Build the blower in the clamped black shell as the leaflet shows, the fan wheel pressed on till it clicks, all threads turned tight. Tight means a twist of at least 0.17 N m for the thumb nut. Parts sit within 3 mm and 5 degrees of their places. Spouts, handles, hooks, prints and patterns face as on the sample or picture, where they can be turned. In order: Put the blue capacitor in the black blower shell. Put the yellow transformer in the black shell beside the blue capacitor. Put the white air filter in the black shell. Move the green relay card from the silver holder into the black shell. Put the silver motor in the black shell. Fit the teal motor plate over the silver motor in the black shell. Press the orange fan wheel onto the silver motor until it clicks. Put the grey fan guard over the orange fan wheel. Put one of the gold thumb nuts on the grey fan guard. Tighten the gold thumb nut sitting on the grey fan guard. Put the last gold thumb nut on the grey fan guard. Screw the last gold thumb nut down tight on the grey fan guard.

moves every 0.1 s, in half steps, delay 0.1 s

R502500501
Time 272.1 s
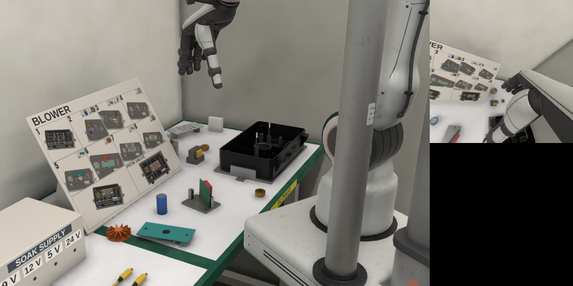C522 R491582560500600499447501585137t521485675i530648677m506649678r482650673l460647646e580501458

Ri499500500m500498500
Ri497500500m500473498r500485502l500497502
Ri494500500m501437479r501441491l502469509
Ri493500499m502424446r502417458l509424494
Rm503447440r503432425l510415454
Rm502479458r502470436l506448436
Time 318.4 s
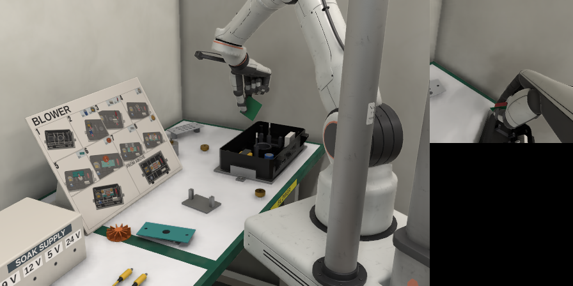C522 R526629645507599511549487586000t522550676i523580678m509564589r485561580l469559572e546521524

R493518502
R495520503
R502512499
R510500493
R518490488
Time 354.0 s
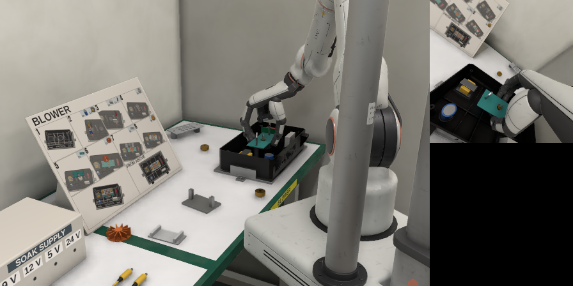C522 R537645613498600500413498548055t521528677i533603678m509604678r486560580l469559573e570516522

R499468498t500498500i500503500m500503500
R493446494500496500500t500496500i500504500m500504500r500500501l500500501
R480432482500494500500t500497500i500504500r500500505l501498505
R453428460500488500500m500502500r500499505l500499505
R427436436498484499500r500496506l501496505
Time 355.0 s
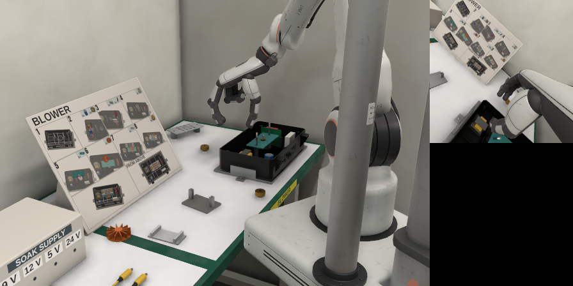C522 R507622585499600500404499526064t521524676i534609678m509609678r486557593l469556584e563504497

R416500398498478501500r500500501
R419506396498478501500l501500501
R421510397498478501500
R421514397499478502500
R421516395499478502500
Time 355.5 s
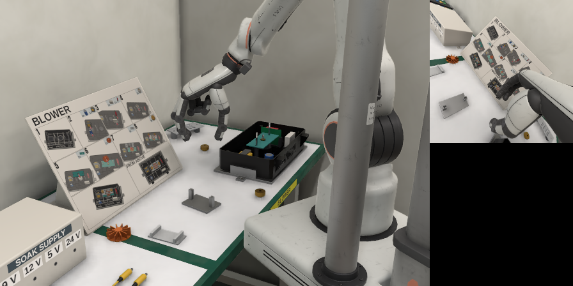C522 R487624560500600500400500508064t521524676i534609678m509609678r486557594l470556585e560502486

R421520395498478501500
R421524397497478503500
R423528397497476503500
R427530399497478503500
R425534396498478501500
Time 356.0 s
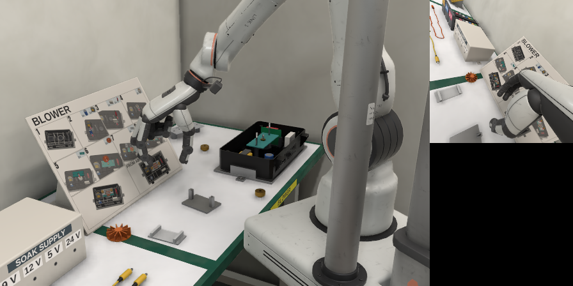C522 R466630531501600500401501486064t521524676i534609678m509609678r486557594l470556585e554502485

R429536397499478502500
R435542399499478504500
R442544403497480503500
R455542423497486503500
R471538446499490504500
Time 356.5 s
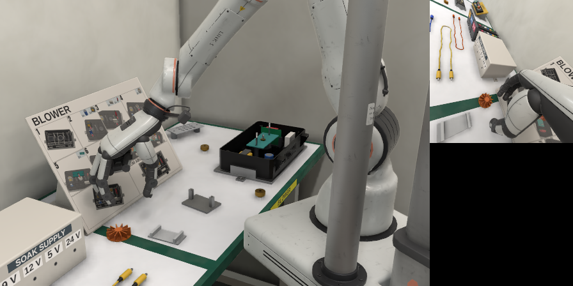C522 R448641504502600500406502467064t521524676i534609678m509609678r486557594l470556585e540506485

R487534472499494504500
R497528489
R502516499
hold
R502498501
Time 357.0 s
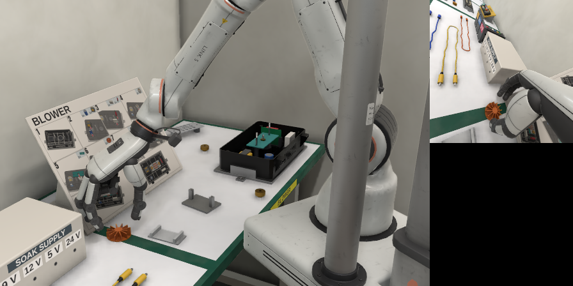C522 R445649499500600499407500464064t521524676i534609678m509609678r486557594l470556585e536508486

hold
R502502499500498500500
R502518501
R501532502
R502534501
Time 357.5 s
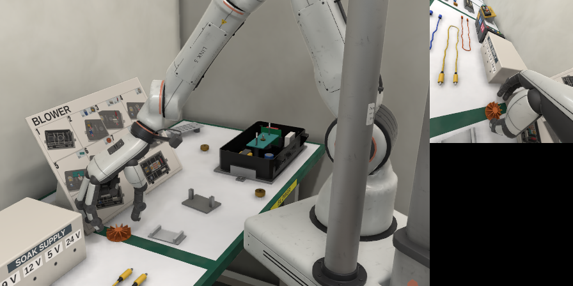C522 R445651499500600499407500463064t521524676i534609678m509609678r486557594l470556585e533510488

R504524501
R504512501
hold
hold
hold
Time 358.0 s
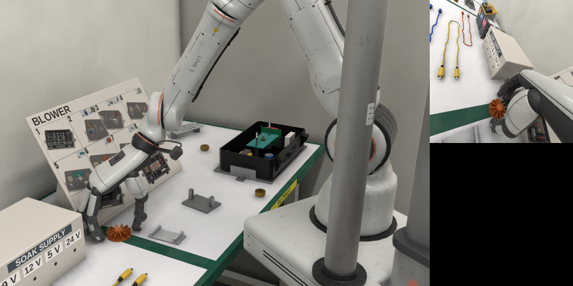C522 R445656499500600499407500463064t521524676i534609678m509609678r486557594l470556585e531511489

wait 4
Rt500505500i500495500m500495500
hold
Rt500505500i500495500m500495500
Rt500504500i500495500m500495500
Rt500504500i500495500m500495500
Rt500504500i500495500m500495500
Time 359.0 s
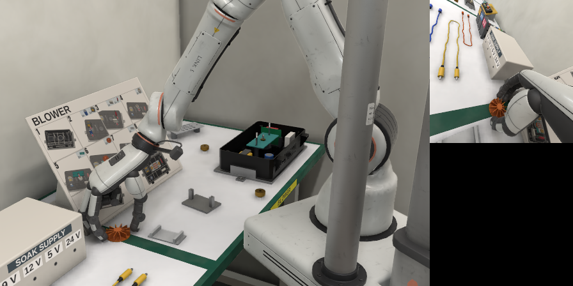C522 R445656499500600499407500463050t521529677i534601678m509601678r486557594l470556585e531511489

Ri500498500m500499500
Rt501512498i499495499m500496499r500501497l500500497
Rt502521496i499492498m499492497r500500496l501500496
Rt502523495i499490498m499490497r500500496
R504490501t502524494i499488497m499488496r500500496l501501496
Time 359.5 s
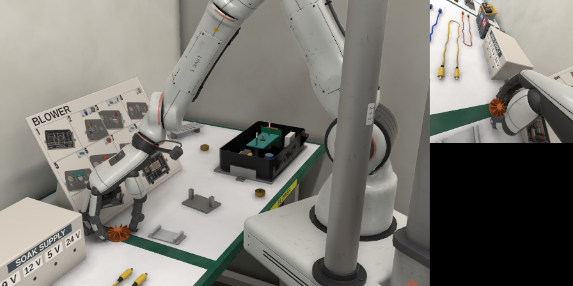C522 R445656499500600499407500463047t521532676i533600678m509600678r486557590l471556581e531511489

R504476501t502523495r499500496
R509458513500502500500i499487497r499500496l500501497
R518438532500506500500r500501496l500501497
R534430557500508500500
R550432582500510500500t501523495r500501496l500501497
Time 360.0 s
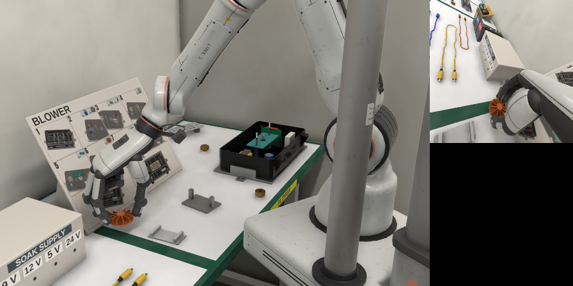C522 R449644506500600500406499466047t522532677i534600678m509600678r486558584l470558576e541506487

R562440598498512499500
R569450602499512498500r499501497l500501497
R573456601501514498500
R576462600501514498500r500502498l500501498
R581466604501512496500
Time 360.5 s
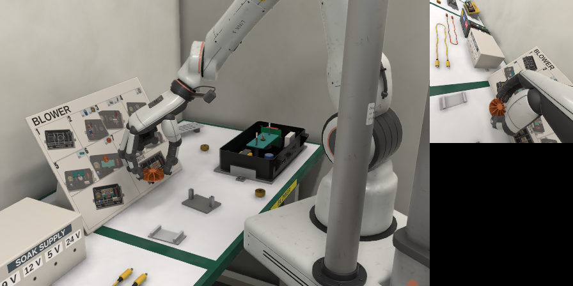C522 R467630533498600499402498478047t521532677i534600678m509600678r486559580l469559572e554503487

R581468604501512496500
R582472602501514496500r499502499
R583476604501514496500
R583482604501514496500
R582484606501514498500
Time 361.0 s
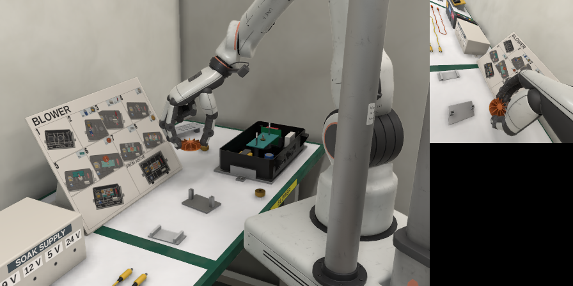C522 R489623561499600499400499491047t521532677i534600678m509600678r485561579l469559572e559503493

R581486604501512498500
R584490602501512496500
R586496601501512496500
R589500599501512498500
R590504596502514499500
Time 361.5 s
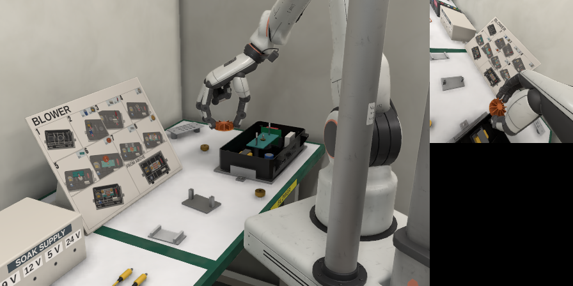C522 R511621589499600498400499502047t521532677i534600678m509600678r485561579l469559572e562508506

R592510594502514499500
R593518584501512498500
R589530575501510496500
R569538557503508497500
R543542533502506499500
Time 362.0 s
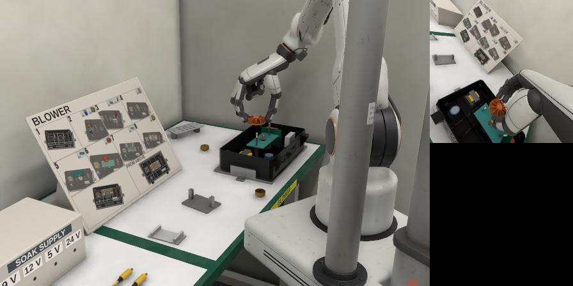C522 R535629612499600498401499513047t521532677i534600678m509600678r485561579l469559572e569516522

R521540514
R507532504
R501520498
hold
hold
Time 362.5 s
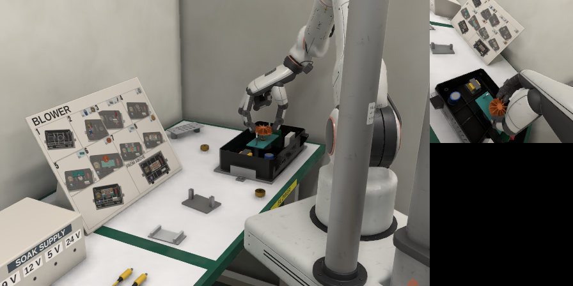C522 R537635613499600498401500514047t521532677i534600678m509600678r485561579l469559572e570519526

R501498498
hold
hold
hold
R499498498
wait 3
R501500496
R501504496
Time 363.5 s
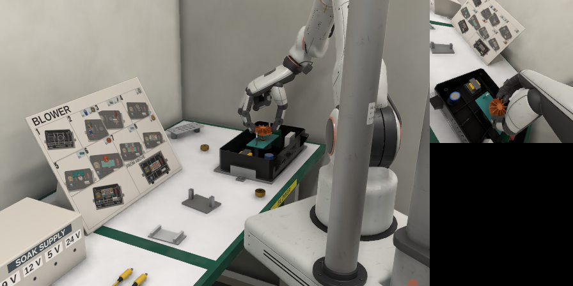C522 R537635613500600499401500514047t521532677i534600678m509600678r485561579l469559572e570519526

R501508496
R501510496500502500500
R501510498
R501510498
R501510498
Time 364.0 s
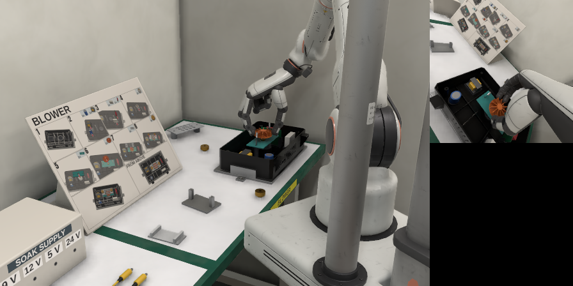C522 R537638613500600498401500515047t521532677i534600678m509600678r485561579l469559572e570520527

R501510498
R501508498
R501508498
R501510498
R501514498
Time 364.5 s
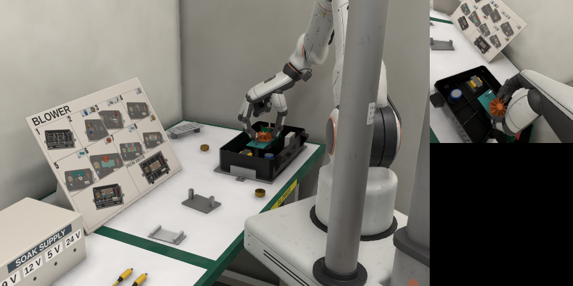C522 R537640613499600499401500515047t521531677i534599678m509600677r485561579l469559572e570521528

R501516496
R501520496
hold
hold
R501500498
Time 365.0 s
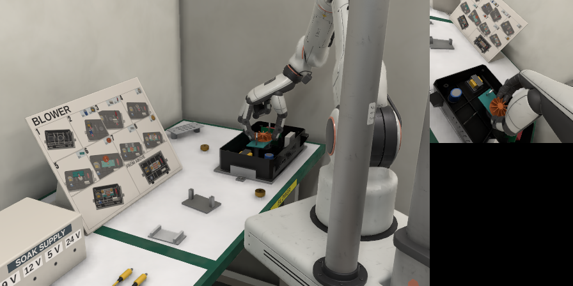C522 R537642613499600499401499515047t521531677i533599677m508600677r485561579l469559572e570521528

hold
hold
hold
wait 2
R501504496t502532492i498486497m500485496l501500501
R501508496t503538489i498483496m500482495
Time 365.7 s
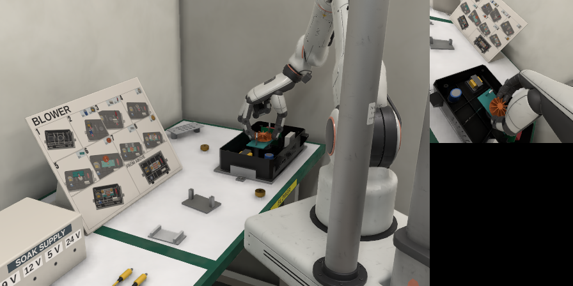C522 R537641613499600499401500515047t521531677i533598678m509600677r485561579l469559572e570521528

R501514496i498482496m500482494
R501518496
R501520496
R501526496t504538489
R503530497
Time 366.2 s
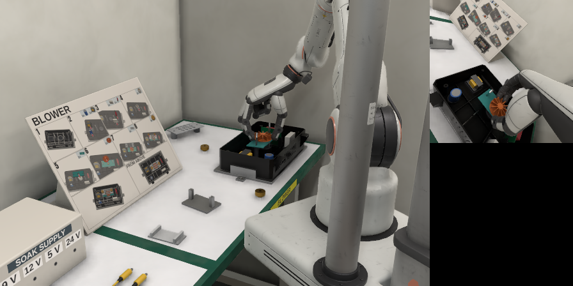C522 R537642613499600499401499515046t520531677i533598677m509599677r485561579l469560572e570522529

R504534495
R502540494
R502544494
R499500502500500500500
hold
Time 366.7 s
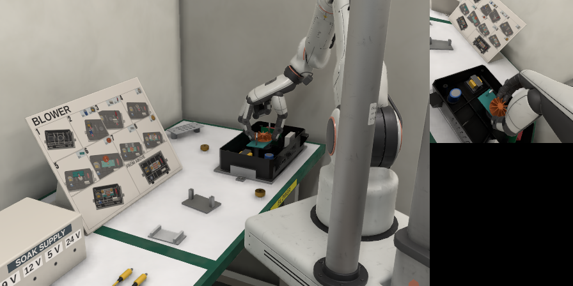C522 R537641613497600498401497516046t520531677i533597678m509599677r485561579l469560572e571522529

hold
hold
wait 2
Rt503533491i498486496m499485495
R498502499t501514497i499494498m500493498
Rt500499500i500501500m500501500l500500501
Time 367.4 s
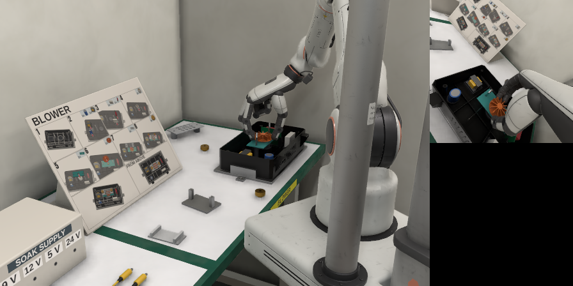C522 R537641613497600499401498516046t521531677i533597677m509599678r485561579l469560572e570522529

R498504499t500499500l500500501
R501502498t500499500i500502500m500502500l501500500
R501498498t500499500i500503500m500502500l501500500
R501486498t500497500i500506500m500505500r500500501
R500472500t500494500i500511501m500508500r500500504l500500504
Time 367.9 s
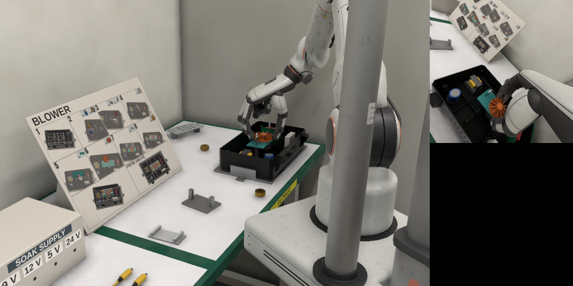C522 R537641614497600499401498515054t521527677i534601678m510603678r485561580l469560572e570521528

R498458501500502500500t500496500i500508500r500497508l501497507
R492452506500504500500t501498500i500504500r501495507l501497508
R471454529500512500500t501501500r500497507l501498506
R447458556500522500500r500499506l500500502
R427472575500526500500l501500502
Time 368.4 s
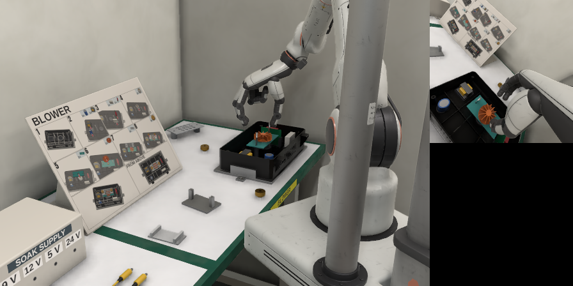C522 R530629621497600499403498525064t521524677i534609678m510609678r486557591l469556582e568520526

R417488581502528501500r500500503l501500502
R413500582504530501500
R410504577504530501500l500499501
R407510574504530499500l500499501
R403514571506530500500
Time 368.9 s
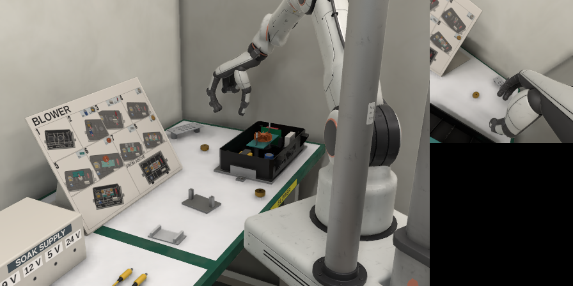C522 R504630645499600498415500553064t521524677i534609678m510609678r486557594l469555584e557531537

R400520568506530502500
R399526565506530502500
R400536559506528502500
R409542551506526502500
R432544537506520502500
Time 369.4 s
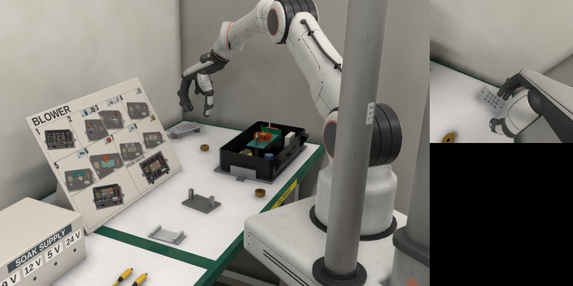C522 R480638660499600498430500572064t521524677i534609678m510609678r486557594l469555584e542551546

R454542523506514502500
R480534511506508502500
R493526502
R502514501
hold
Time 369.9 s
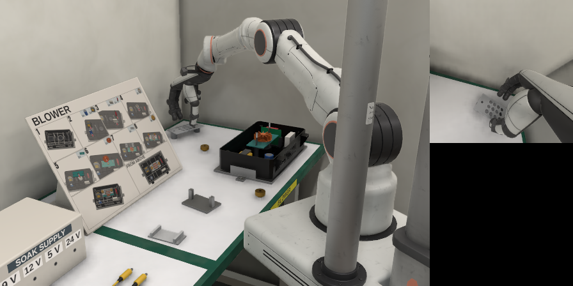C522 R474646663498600501435498576064t521524677i534609678m510609678r486557594l469555584e538558548

hold
hold
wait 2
R502498501
hold
hold
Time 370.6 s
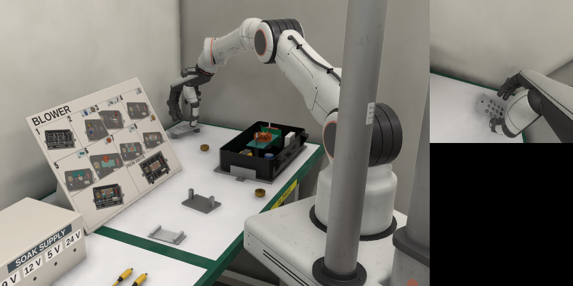C522 R474646664498600501435498576064t521524677i534609678m510609678r486557594l469555584e538558548

hold
R503516497
R503530497
R503534497
R501522498
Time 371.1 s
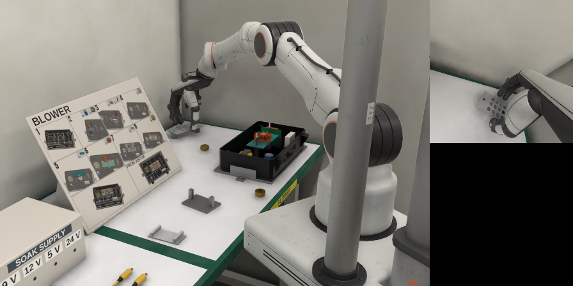C522 R474652663498600501435498576064t521524677i534609678m510609678r486557594l469555584e538560548

R501508498
hold
hold
Rt500505500i500495500m499495500
hold
Rt500505500i500496500m500495500
